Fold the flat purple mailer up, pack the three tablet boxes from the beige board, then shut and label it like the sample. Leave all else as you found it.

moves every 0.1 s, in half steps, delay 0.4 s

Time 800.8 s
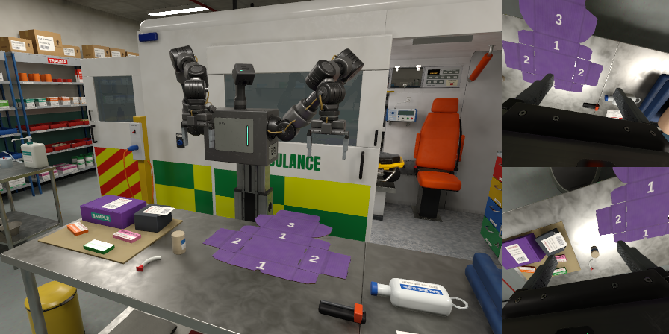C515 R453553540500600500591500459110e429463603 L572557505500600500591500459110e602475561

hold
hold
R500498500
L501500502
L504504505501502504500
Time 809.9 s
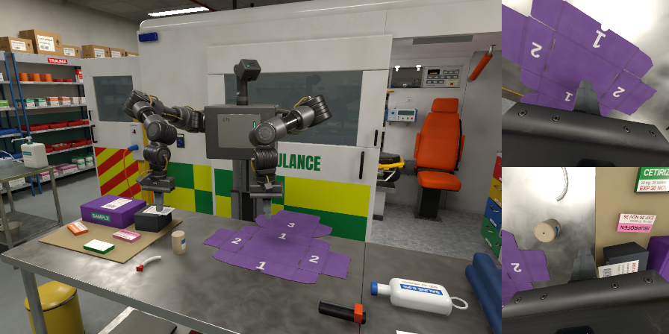C515 R425611506495600501401495515000e396515552 L527611492506600499401506514000e570520526

L501498502 B500500585
R501500502 B500500586
L501498502 B500500587
R498500501500498500500 B500500590
B500500591
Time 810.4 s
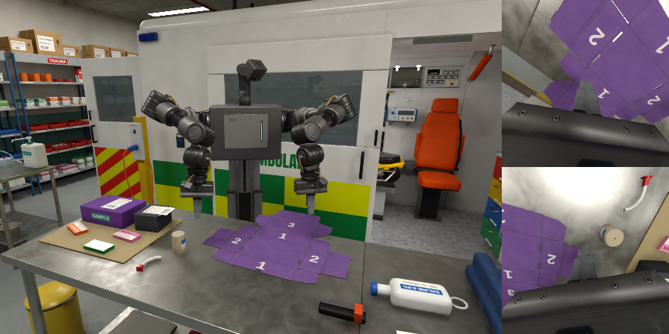C515 R462611493495600500401495489000e419515532 L564611504506600501401506489000e594520545

B500500590
B500500589
B500500587
B500500587
B500500584
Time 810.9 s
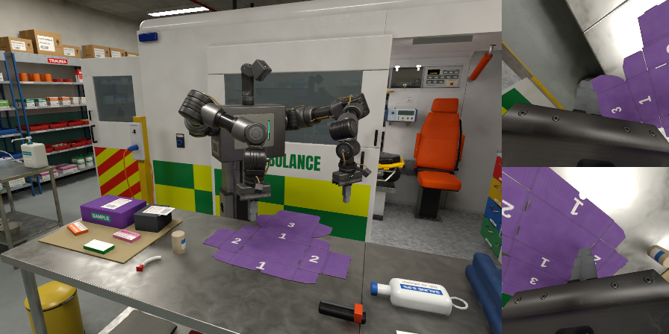C515 R516611490495600498411495455000e467516511 L609611536505600503411506455000e624520588

B500500582
B500500579
B500500574
B500500569
B500500564
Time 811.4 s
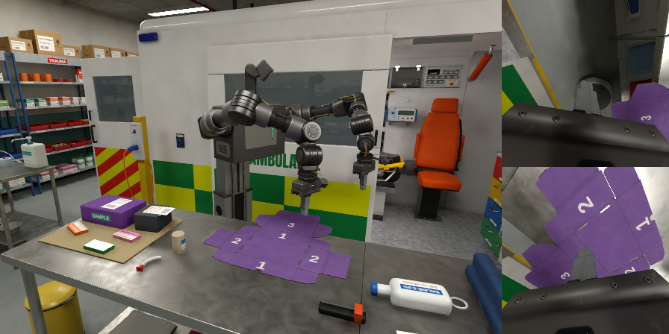C515 R562611503496600497428495430000e508515508 L636611575504600504428506431000e635520629

R497500500 B500500558
B500500554
L499500498 B500500548
L499500498 B500500542
R497498500 B500500535
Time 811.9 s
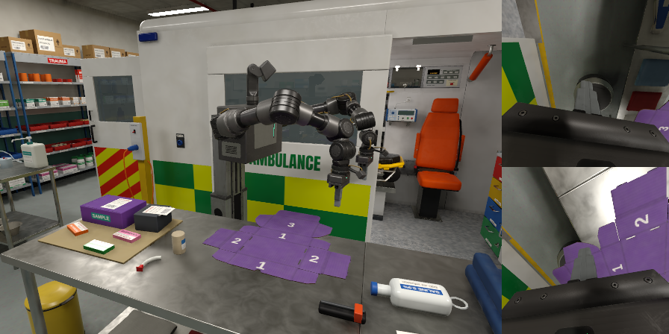C515 R592611521497600496445495416000e536515513 L648611607503600505445506416000e636520657

R497500497 B500500528
R497500497500502500500 L497498497 B500500520
R497500497 B500500513
R497500497 L499500496 B500500507
B504500502
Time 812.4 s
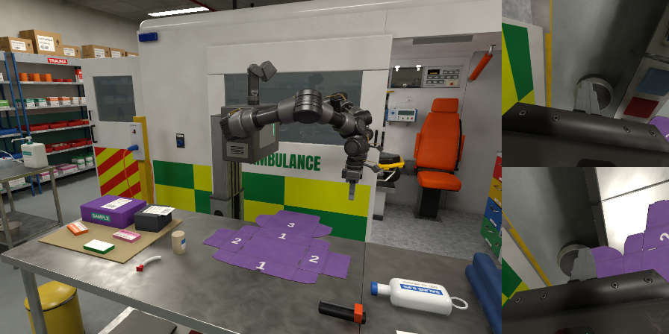C515 R611611538498600495460495409000e559515522 L653611632502600505460506409000e631520682

B512500500
L502500499 B522500499
R506504498500500500500 B532500499
B541500499
B550500500
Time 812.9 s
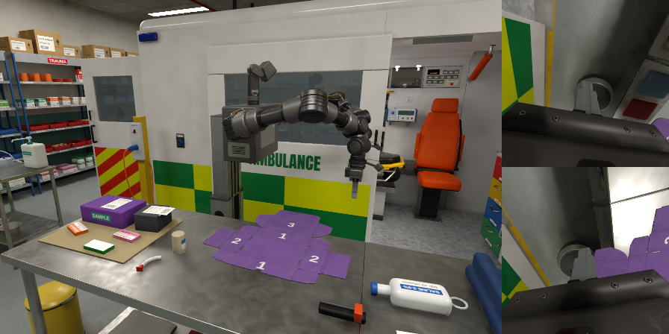C515 R613611540498600495461495408000e562516524 L653611635502600505462506408000e630520685

B556500500
B561500500
B564500500
B568500500
B567500500
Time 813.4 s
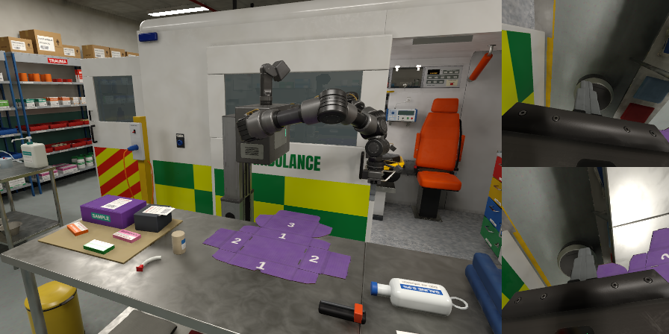C515 R635611531498600495461495408000e584515514 L674611626502600505462506408000e652520676

B566500500
B562500500
B558500500
B551500500
B544500500
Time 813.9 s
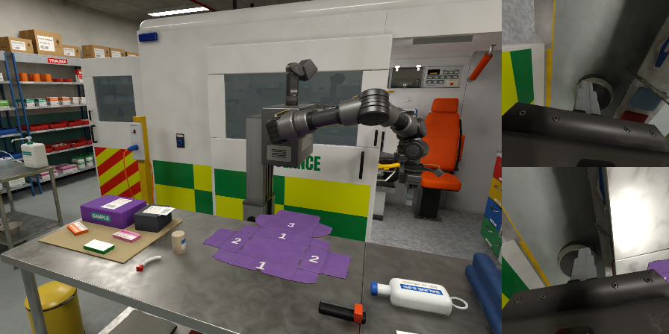C515 R666611518498600495461495408000e615515501 L706611613502600505462506408000e683520662

B536500500
B526500500
B516500500
B506500499
B501500495
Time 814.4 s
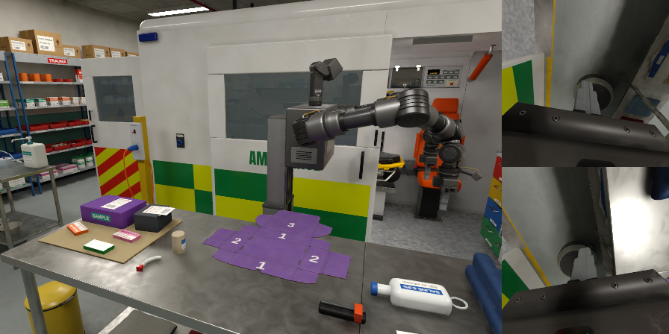C515 R688611508498600495461495408000e634515493 L728611604502600505462506408000e703520654

B499500489
B499500482
B500500474
R501502494 L502502496500502500500 B500500467
L499500496 B500500460
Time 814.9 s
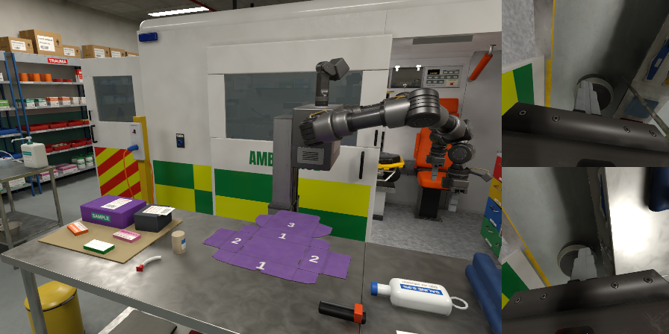C515 R692611506498600495460495408000e641516490 L732611601502600505461506408000e710520651

B500500454
B500500448
R497498500 L499498498 B500500443
B500500437
B500500432
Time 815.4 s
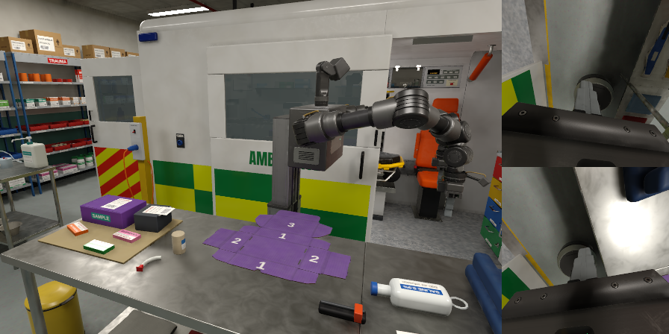C515 R677611492497600496449495414000e624515482 L730611581503600505449506414000e714520633

B500500428
R497500500 B500500424
L497498500 B500500419
B500500416
R497500500 B500500416
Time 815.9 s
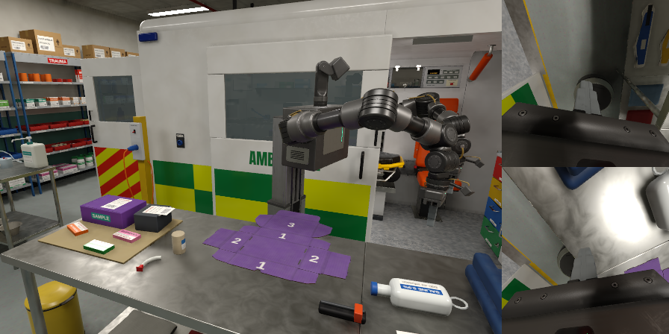C515 R648611472496600496431495428000e594515475 L719611547504600504431506428000e715520601

B500500412
B500500411
R498498501 B500500411
B500500409
B500500410
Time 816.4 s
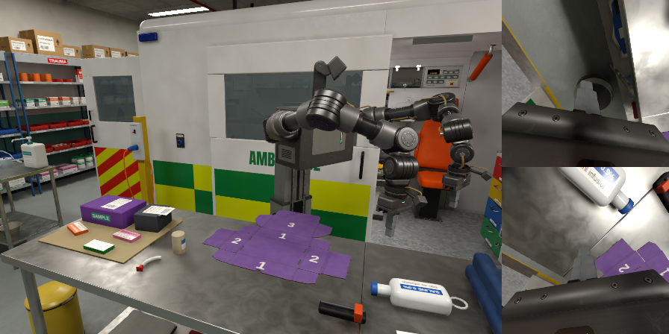C515 R603611457496600498413495451000e553515476 L693611507505600503413506452000e706520561

B500500410
B500500413
B500500414
B500500419
B500500421
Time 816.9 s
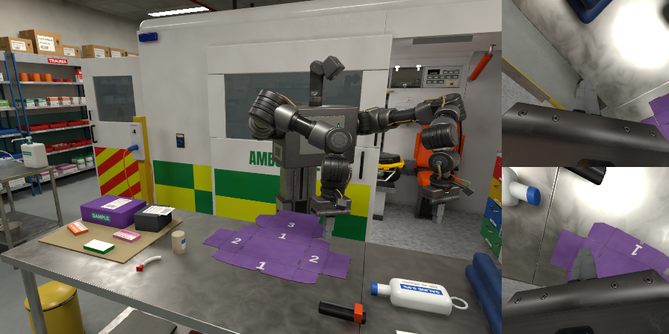C515 R554611457495600499402495481000e511515491 L655611476506600501402506481000e684520523

B500500424
B500500429
B500500435
B500500439
R503498500 L504500502 B500500444
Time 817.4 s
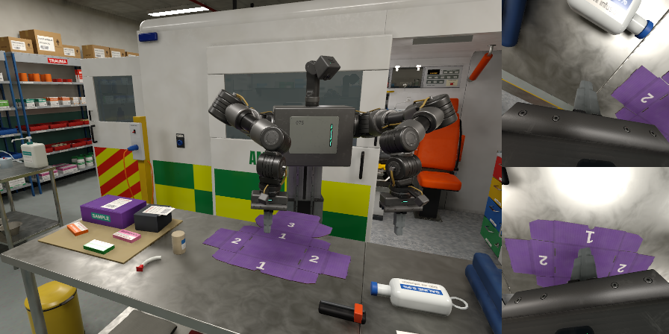C515 R510611470495600501401495510000e479515515 L613611460506600499401506510000e654520496

B500500451
B500500458
R503500500 B500500464
B500500471
R503500497 B500500478
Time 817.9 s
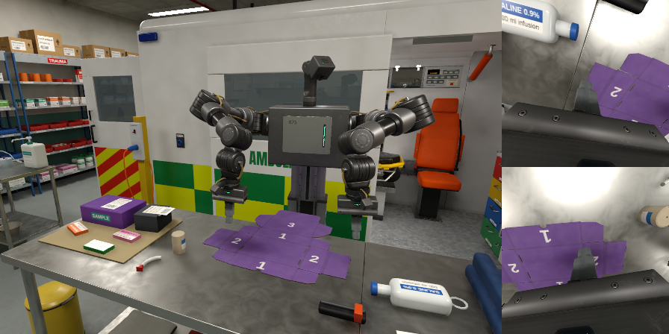C515 R482611487495600502405495531000e461515537 L581611456505600498405506531000e628520482

L503500500 B500500485
R503500497 L504500499 B500500492
hold
hold
hold
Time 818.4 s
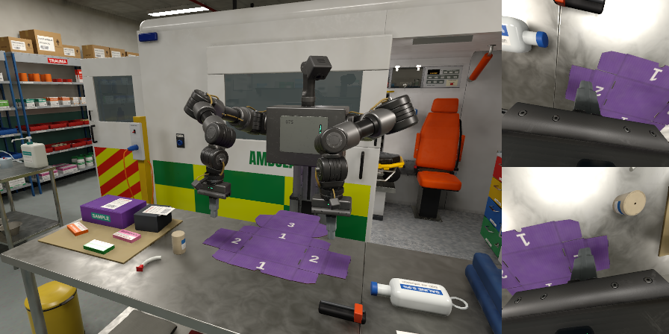C515 R471611497495600502408495540000e455515548 L565611456505600497409506540000e615520478

hold
R498506501 L498504501
R499532498 L496532498
R496564495 L492564494
R495586494500502500500 L491586489500502500500
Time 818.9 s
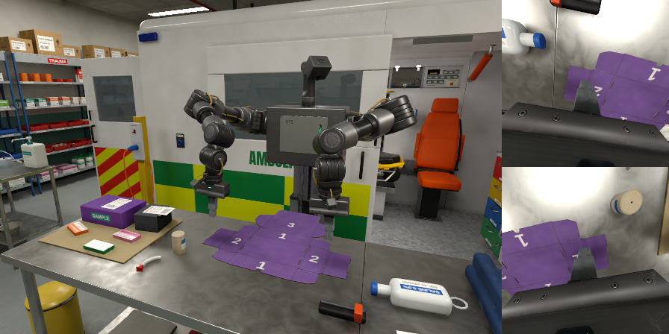C515 R471611497495600502409495540000e455516549 L565611456505600497409506540000e615520478

R494590492 L490590488
R495588494 L491588489
R496582495e501570489 L491582495
R495570497e499564493 L493570495
R496560498500502500500 L493560495500502500500
